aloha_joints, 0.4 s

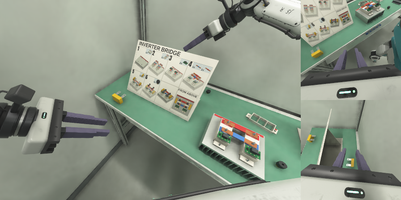R joints 105 46 -98 57 -60 61 -32, 702 -300 249, 53 45 -72, 62 -78 -3, 40. L joints 72 78 -70 139 -79 51 -16, 347 115 150, 20 -68 -71, -96 -29 0, 33. Torso joints 385. Base. Camera 149 -12 474, 67 -10 -73, -15 -99 0
[1.254, 1.365, -1.217, 2.433, -1.378, 0.886, -0.284, 0.25, 1.840, 0.810, -1.708, 1.000, -1.040, 1.059, -0.550, 0.31, 0.385, 0.000, 0.000, 0.000]

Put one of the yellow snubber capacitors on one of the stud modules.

[1.253, 1.365, -1.217, 2.434, -1.378, 0.885, -0.284, 0.25, 1.631, 0.861, -1.675, 0.999, -1.005, 0.934, -0.699, 0.31, 0.385, 0.000, 0.000, 0.000]
